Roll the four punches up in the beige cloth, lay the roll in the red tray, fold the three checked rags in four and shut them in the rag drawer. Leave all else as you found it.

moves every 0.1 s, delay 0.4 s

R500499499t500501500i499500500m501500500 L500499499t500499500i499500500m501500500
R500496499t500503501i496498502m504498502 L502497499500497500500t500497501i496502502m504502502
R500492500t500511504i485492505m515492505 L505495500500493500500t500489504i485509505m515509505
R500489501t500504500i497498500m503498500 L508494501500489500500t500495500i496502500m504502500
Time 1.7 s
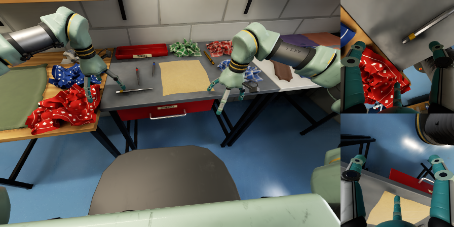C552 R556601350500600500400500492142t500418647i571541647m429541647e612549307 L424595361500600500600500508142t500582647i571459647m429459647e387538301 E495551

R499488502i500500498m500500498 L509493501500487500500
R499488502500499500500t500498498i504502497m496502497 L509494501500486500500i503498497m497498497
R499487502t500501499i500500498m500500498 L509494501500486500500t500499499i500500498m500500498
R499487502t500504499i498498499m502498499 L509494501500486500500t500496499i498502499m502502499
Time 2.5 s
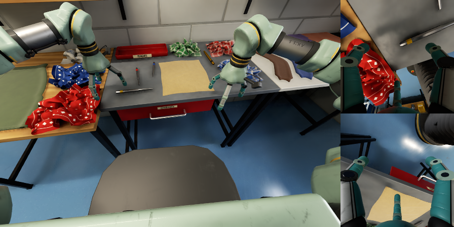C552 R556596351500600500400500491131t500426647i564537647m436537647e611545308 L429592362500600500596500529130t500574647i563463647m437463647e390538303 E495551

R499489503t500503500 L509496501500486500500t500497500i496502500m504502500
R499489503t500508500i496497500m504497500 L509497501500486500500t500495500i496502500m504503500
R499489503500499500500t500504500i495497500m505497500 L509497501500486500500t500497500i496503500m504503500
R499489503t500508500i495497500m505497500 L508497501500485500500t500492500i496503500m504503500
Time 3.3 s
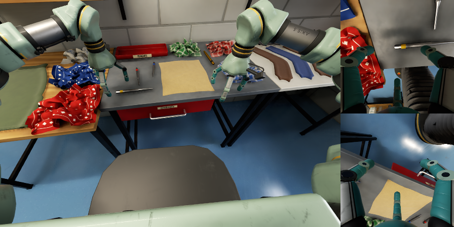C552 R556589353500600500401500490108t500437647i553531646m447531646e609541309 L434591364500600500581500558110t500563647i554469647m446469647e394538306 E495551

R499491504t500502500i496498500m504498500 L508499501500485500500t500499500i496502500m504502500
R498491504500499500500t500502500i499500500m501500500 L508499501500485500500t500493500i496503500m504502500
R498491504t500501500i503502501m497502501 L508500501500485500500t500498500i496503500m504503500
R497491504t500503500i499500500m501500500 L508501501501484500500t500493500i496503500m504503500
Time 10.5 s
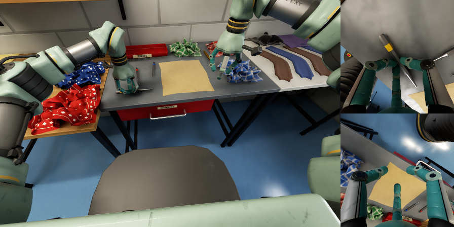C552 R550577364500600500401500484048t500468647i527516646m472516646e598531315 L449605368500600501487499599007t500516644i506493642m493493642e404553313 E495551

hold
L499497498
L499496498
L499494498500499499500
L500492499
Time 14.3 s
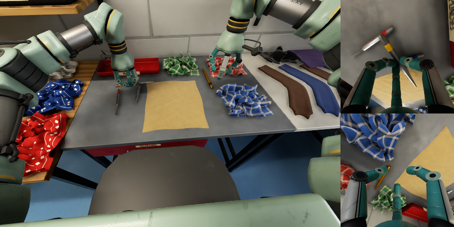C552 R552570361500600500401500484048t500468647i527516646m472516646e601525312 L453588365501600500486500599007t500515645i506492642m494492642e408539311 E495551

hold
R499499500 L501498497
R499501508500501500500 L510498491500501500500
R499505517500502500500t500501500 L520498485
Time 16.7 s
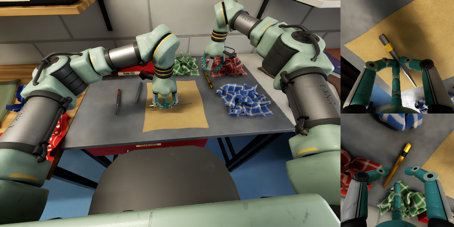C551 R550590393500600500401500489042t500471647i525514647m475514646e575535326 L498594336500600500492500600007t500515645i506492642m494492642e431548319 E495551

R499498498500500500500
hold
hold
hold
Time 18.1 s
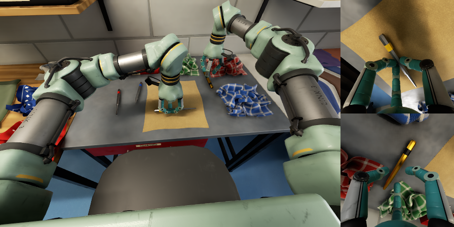C551 R550592394500600500401500489042t500471647i525515647m475514647e573537326 L501597334500600500493500600007t500515645i506492642m494492642e433550319 E495551

L500502499
L500502500
hold
L499500499
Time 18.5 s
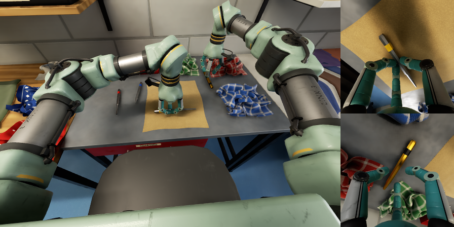C551 R550592394500600500401500489042t500471647i525515647m475514647e573537326 L500598334500600500493500600007t500515645i506492642m494492642e433551319 E495551

L499498499
hold
hold
hold
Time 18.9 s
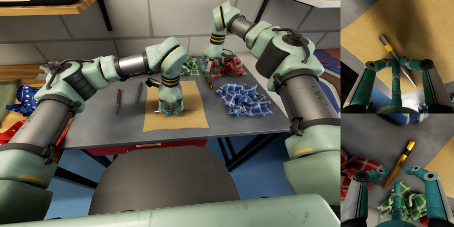C551 R550592394500600500401500489042t500471647i525515647m475514647e573537326 L501599334500600500493500600007t500515645i506492642m494492642e433551319 E495551

hold
hold
L499499499t500488494i491509493
Lt500491496i495507496m505507496
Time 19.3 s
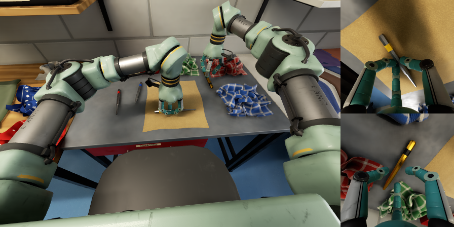C551 R550592394500600500401500489042t500471647i525515647m475514647e573537326 L501599334500600500493500600007t500515645i506492642m494492642e433551319 E495551

Lt500500499i504501501m496501501
L499498499t500507502i513496504m488497504
Lt500508502i514496504m486496504
Lt500508502i514496504m487495504
Lt500503501i506498502m495498502
Li502499500
Lt500502500i501499500m498499500
L500498499
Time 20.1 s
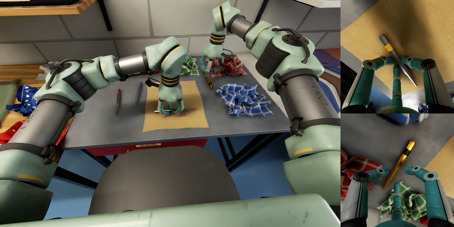C551 R550592394500600500401500489042t500471647i525515647m475514647e573537326 L501599334500600500493500600025t500522646i517489646m483490646e433551319 E495551

hold
Li501499500
hold
hold
R499504497 L498482500500503500500
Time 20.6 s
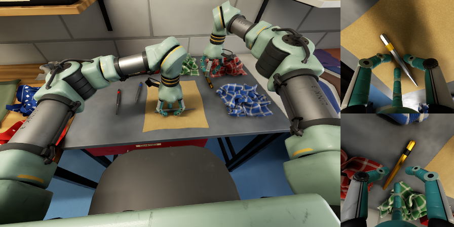C551 R550592394500600500401500489042t500471647i525515647m475514647e573537326 L501598334500600500493500600034t500526647i521488647m478488647e433551319 E495551

R499509496500499500500 L497468501499505500500i501500500
R499511496 L496465503500508500500
R500508497 L495475504500510500500
R499505498 L492485506500512500500
R499502498 L489491508500513500500t500501500
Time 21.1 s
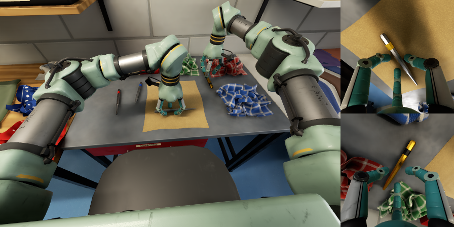C551 R550593393500600500401500489042t500471647i525515647m475514647e573537326 L500594335500600500495500600036t500526647i522487647m477487647e433547319 E495551

R499501498 L487493510500514500500
R499501498 L485494510500515500500
L484495511500516500500
R500501498 L482495512500517500500
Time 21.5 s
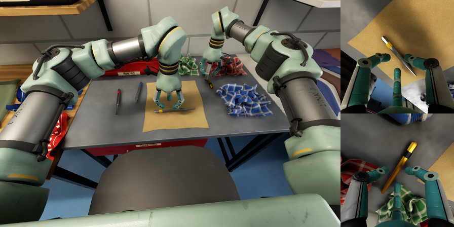C551 R550596393500600500401500488042t500471647i525515647m475514647e574539326 L498588337500600500507500600036t500526647i523487647m477487647e432541319 E495551

L481496513500518500500
R499500498 L481496513500519500500
R499500498 L480496513500519500500
L480497514500519500500i500499500m499499500
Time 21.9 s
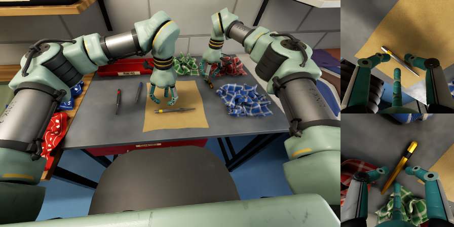C551 R550596393500600500401500488042t500471647i525515647m475514647e574540326 L493587341500600500525501597037t500527647i523487647m477487647e428538318 E495551

L480497514500519500500
L480498514500518500500
R500500498 L481498513500518499500
L481498512500517499500
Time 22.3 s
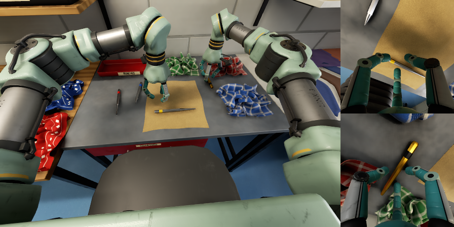C551 R550597393500600500401500488042t500471647i525515647m475514647e574540326 L487586345500600499545501589037t500527647i523487647m477487647e424535317 E495551

L482498512501517500500
L484498512501516500500
L485499512501516500500
R500499497 L485500512500516500500i501500500
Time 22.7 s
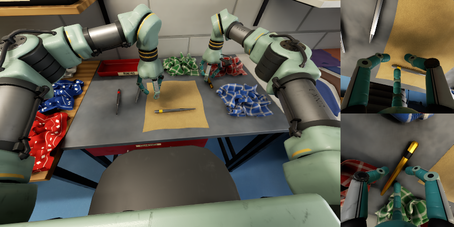C551 R550597393500600500401500488042t500471647i525515647m475514647e574540326 L481586350500600499563501578038t500527647i523486647m476486647e421533315 E495551

L486500511500516500500
R499500498 L486501511500516500500
L486501511500517500500
L486502511500517500500e500504501
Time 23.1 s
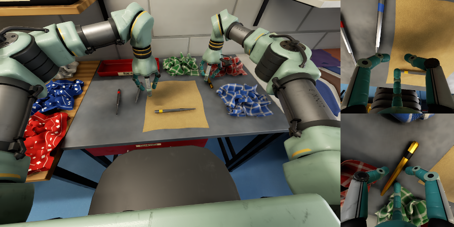C551 R550597393500600500401500488042t500471647i525515647m475514647e574540326 L476586355500600500576500565038t500527647i523486647m476486647e418532315 E495551

L487502511500517500500
L487503511500516500500
L487504511501517500500
R500499497 L487504511501517500500t500501500
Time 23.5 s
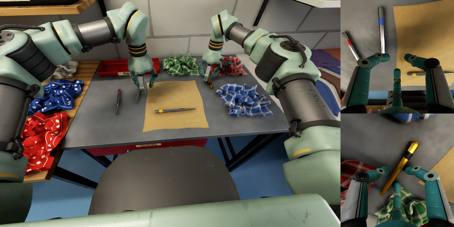C551 R550598393500600500401500488042t500471647i525515647m475514647e574540326 L472586359500600499587501549038t500527647i524486647m476486647e417531314 E495551

L487504510500517500500
L487504511500517500500
R500499498 L488505511500517500500
L488506511500517500500
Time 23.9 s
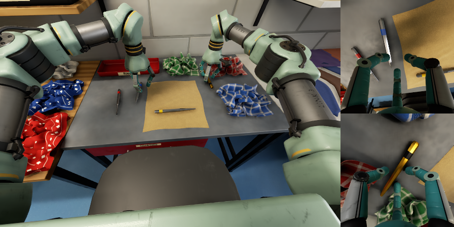C551 R550598393500600500401500488042t500471647i525515647m475514647e574540326 L468588363499600500595501532038t500527647i524486647m476486647e417532314 E495551

L488506510500517500500
L489506510501516500500
L492504507501512500500
hold
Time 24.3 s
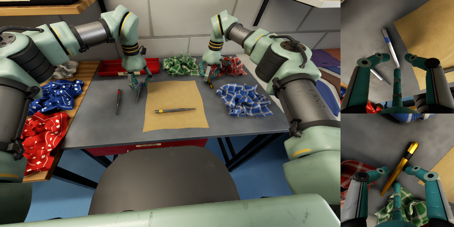C551 R550598393500600500401500488042t500471647i525515647m475514647e575540326 L464590367500600500599501513039t500528647i524486647m476486647e417532314 E495551

hold
hold
hold
hold
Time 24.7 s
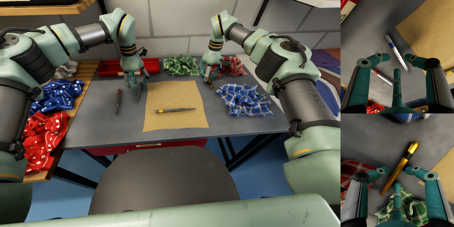C552 R550598393500600500401500488042t500471647i525515647m475514647e575540326 L461592369499600500600501498039t500528647i524486647m476486647e417532314 E495551

hold
hold
hold
R500499497
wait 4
R500499498
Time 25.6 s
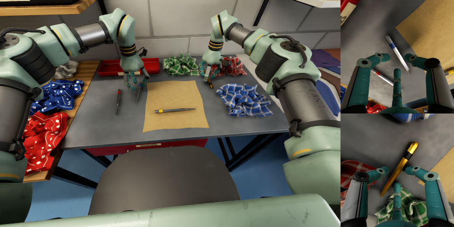C552 R550598393500600500401500488042t500471647i525515647m475514647e575540326 L461592370499600500600501498039t500528647i524486647m476486647e417532314 E495551

R500500498
hold
R500501499
R500501499
hold
R500501498
R500501498
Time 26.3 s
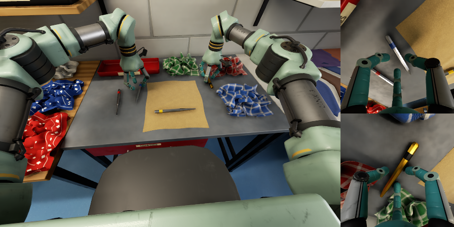C551 R550598393500600500401500488042t500471647i525515647m475514647e575541326 L461592370499600500600501498039t500528647i524486647m476486647e417532314 E495551

hold
hold
Rt500502499i498499499m502499499 L499501497
Rt500507498i492495497m508496497 L499504496
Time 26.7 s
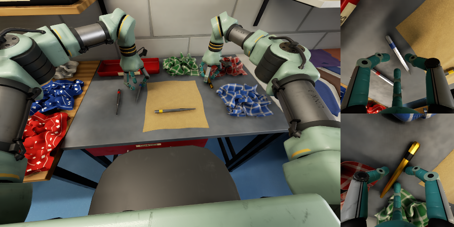C552 R550599393500600500401500488042t500471647i525514647m475514647e575541326 L461592370499600500600501498039t500528647i524486647m476486647e417532314 E495551

Rt500512496i486492494m514492494 L499506494500501499500
Rt500515494i481489491m519489491 L500507495
R499499498501500501500t500512495i484491493m515491493 L500506495
Rt500510496m511493495 L500506496
R500498498t500511496i493494497m507494497 L500505497
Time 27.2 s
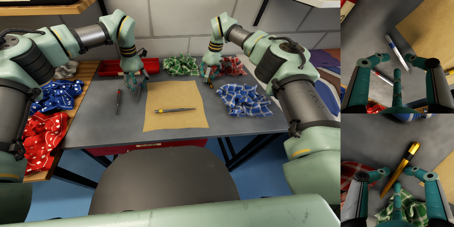C551 R551600393500600500401500488028t500477645i519511644m482511644e575541326 L461593369500600500600500497039t500528647i524486647m476486647e416533314 E495551

R500498498500500500500 L500505498
Rt500512496i494494497m506493497 L500505499
Ri493493496m507493496 L499505499
L499505499
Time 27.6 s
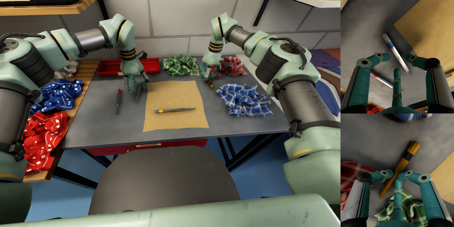C552 R551600393499600501401499488009t500481644i507507640m493507640e576542326 L461595368500600500600500497039t500528647i524486647m476486647e415535314 E495551

Rt500513495i492493495m508492495 L500504498
hold
hold
L500499499
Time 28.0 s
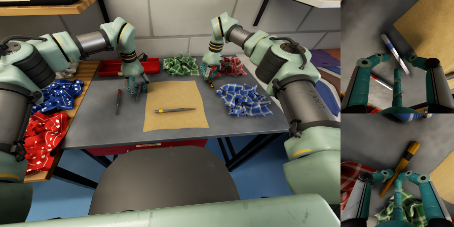C551 R551599393500600500401500488009t500482645i506507641m493507641e575541326 L460597368500600500600500497039t500528647i524486647m476486647e415536314 E495551

hold
hold
L500500499
L499501499
L499501500
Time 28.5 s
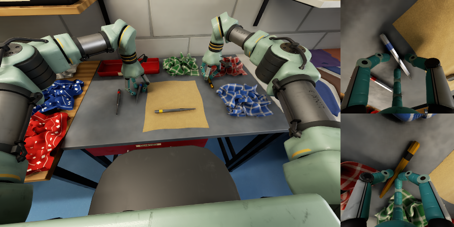C551 R551599393500600500401500488008t500482645i506507642m494507642e575541326 L461598368500600500600500497039t500528647i524486647m476486647e414537314 E495551

L499501500
hold
L500500499
hold
hold
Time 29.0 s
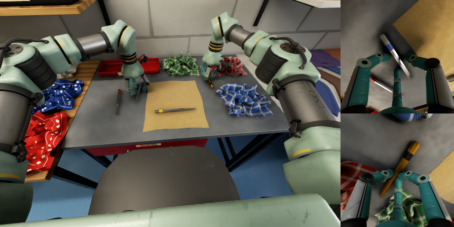C551 R551599393500600500401500488008t500482645i506507642m494507642e575541326 L460599368500600500600500497039t500528647i524486647m476486647e415537314 E495551

hold
Lt500499500i499501500m501501500
Lt500495498i494503498m506503498
L500500499499500500500t500491496i489507495m511507495
Lt500487495i484509492m517510492
Lt500492498i490506496m510506496
Lt500504503i505497504m495497504
Lt500505502i506497504m494497504
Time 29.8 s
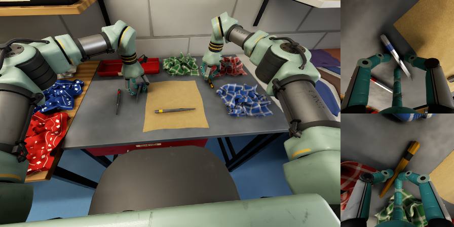C551 R551599393500600500401500488008t500482645i506507642m494507642e575541326 L460599368500600500600500497028t500523645i519489645m481489645e415537314 E495551

Lt500501500i502500501m498500501
L500500499t500501501i504498502m496498502
L500500499
R500499498 L500499499
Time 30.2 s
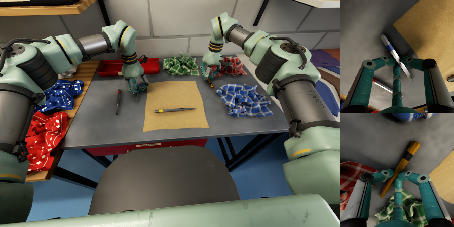C551 R551599393500600500401500488008t500482645i506507642m494507642e575541326 L460599368500600499600500497021t500521645i515491645m485491645e415537314 E495551

Lt500501501
Lt500501501m497499501
Li503499501m497499501
Li503498501
Lt500497501i498501501m502501501
Lt500495498i494503497m507504497
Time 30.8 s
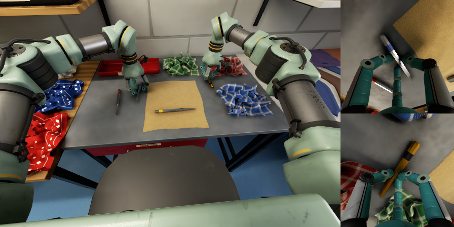C551 R551599393500600500401500488008t500482645i506507642m494507642e575541326 L461599368500600499600500497026t500521646i518490646m482490646e415537314 E495551

Lt500489495i486508493m514508493
Lt500485493i482511490m519511490
Lt500488495i486509493m514509492
Li492507495m508507495
L500499498501500500500
Li493507495
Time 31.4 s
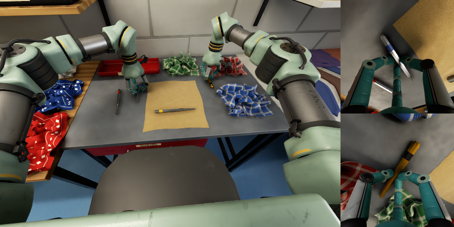C551 R551599393500600500401500488008t500482645i506507642m494507642e575541326 L460599368500600499600500497008t500516645i508493642m492493642e415537314 E495551

hold
hold
hold
R499498498 L500498498
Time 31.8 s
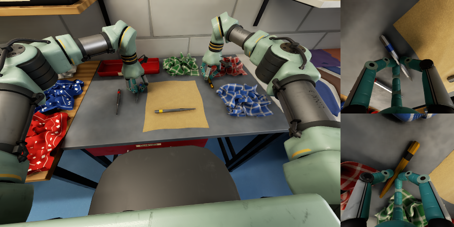C551 R551599393500600500401500488008t500482645i506507642m494507642e575541326 L460599368500600500600500497006t500515645i506493642m494493642e415537314 E495551

R499496498 L500496499
R499494498 L500494499
R499491498t500515494i491491494m509491494 L500492499
R500489498 L500490498
R499486497500500499500 L500488498
R499483496 L500486498
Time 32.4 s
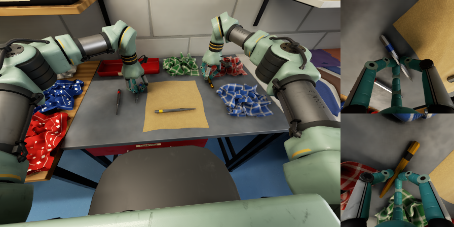C551 R551599393500600500401500488008t500482645i506507642m494507642e575541326 L461599368500600500600500497006t500515645i506493642m494493642e415537314 E495551

R498479494 L499486497500501500500
R497474490 L500484497
R496471487 L500484496
R497477489 L500487496
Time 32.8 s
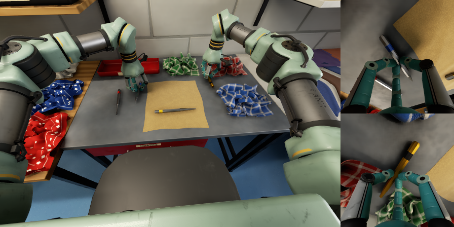C552 R550596393500600500401500488008t500483646i506507643m494507643e575539326 L461596368500600500600500497006t500515645i506493642m494493642e415535314 E495551

hold
L499496498
hold
hold
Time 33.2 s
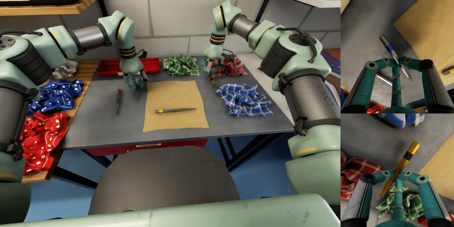C552 R550589391500600500401500488008t500483646i506507643m494507643e577534325 L461592367500600500600500496006t500515645i506493642m494493642e415532313 E495551

hold
R493495490500494500500
R487493483500489500500
R482492477500484500500
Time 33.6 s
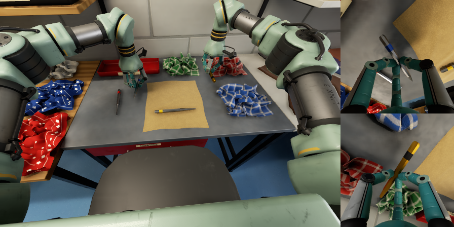C552 R549587390500600500401500488008t500483646i506507643m494507643e577533325 L461591367500600500600500496006t500515645i506493642m494493642e415531313 E495551

R480492475500483500500
R480493475500482501500
R480493475500482501500
R480493476500482501500
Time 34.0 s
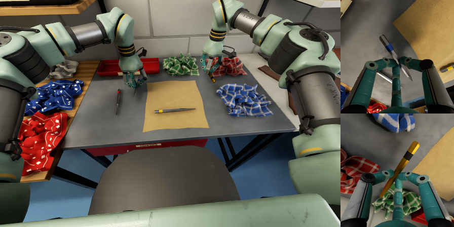C552 R546586386501600500402501479008t500483646i506507643m494507643e580533324 L461591367500600500600500496006t500515645i506493642m494493642e415531313 E495551

R481493477500483500500
R482494477499483500500
R482495478499483500500
R482496478499483500500
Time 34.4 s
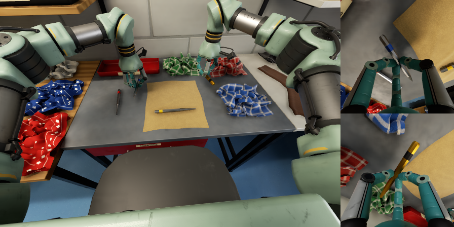C552 R540584379500600500409500460008t500483646i506507643m494507643e583531323 L461591367500600500600500496006t500515645i506493642m494493642e415531313 E495551

R483497479500483500500
R484497479500483501500
R485498480500483501500
R485498481499483501500
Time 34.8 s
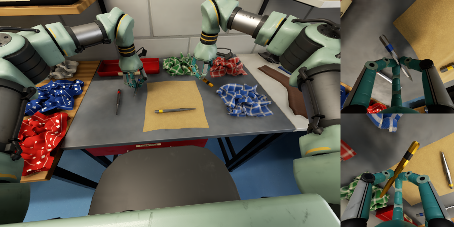C552 R534583372500600500418500443008t500483646i506507643m494507643e584530322 L461591367500600500600500496006t500515645i506493642m494493642e415531313 E495551

R486499481498482501500
R486499482497481501500
R487499482497481501500
R488499483497480501500
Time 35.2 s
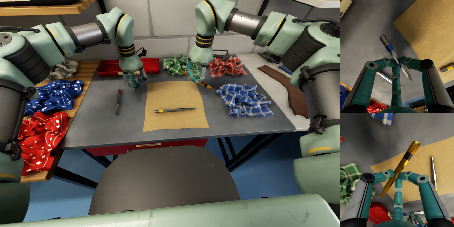C552 R529583365499600499431499428008t500483646i506507643m494507643e585530322 L461591367500600500600500496006t500515645i506493642m494493642e415531313 E495551

R488500483496480501500
R488500484496480501500
R488501484495480501500
R488501484495480502500
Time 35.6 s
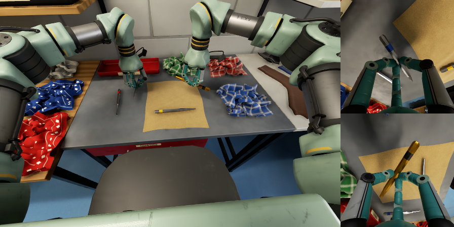C552 R524583360499600496448496415008t500483646i506507643m494507643e583529322 L461591367500600500600500496006t500515645i506493642m494493642e415531313 E495551

R488501484495481502500
R488502484494482502500
R487502484494483501500
R487503483494484501500
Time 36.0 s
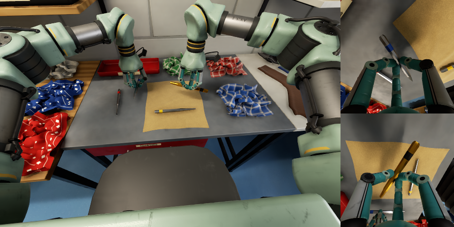C552 R520584355499600490469491405008t500483646i506507643m494507643e581529323 L461591367500600500600500496006t500515645i506493642m494493642e415531313 E495551

R486503483494485501500
R486504483493487501500
R485504483493489501500
R484506483493491501500
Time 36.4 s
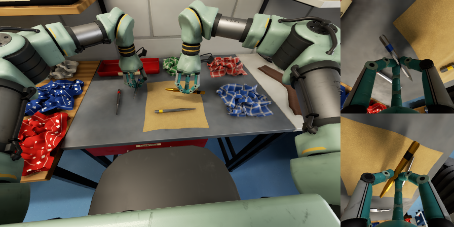C551 R516585350500599484488484402008t500483646i506507643m494507643e578529324 L461591367500600500600500496006t500515645i506493642m494493642e415531313 E495551

R483508483492493501500
R481515483491494500500
R481521484490496500500
R485518487493497500500
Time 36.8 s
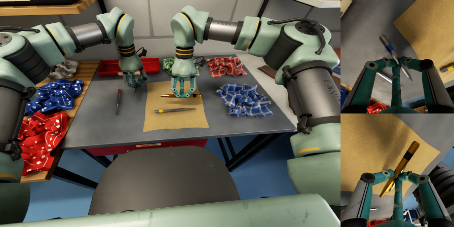C551 R512587344502597476502476403008t500483646i506507643m494507643e573530325 L461591367500600500600500496006t500515645i506493642m494493642e415531313 E495551

hold
hold
hold
hold
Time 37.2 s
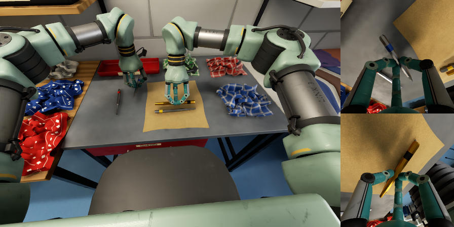C551 R506593339503594466507466406008t500483646i506507643m494507643e567535327 L460591367500600500600500496006t500515645i506493642m494493642e415531313 E495551

hold
hold
hold
R501498500
hold
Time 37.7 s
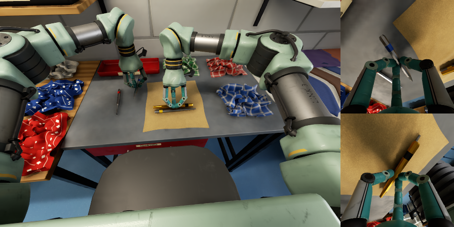C551 R505594339503594466508466406008t500483646i506507643m494507643e566536327 L461591367500600500600500496006t500515645i506493642m494493642e415531313 E495551

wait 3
R501500499
R501501499
R501503499
R500503499
R500503498
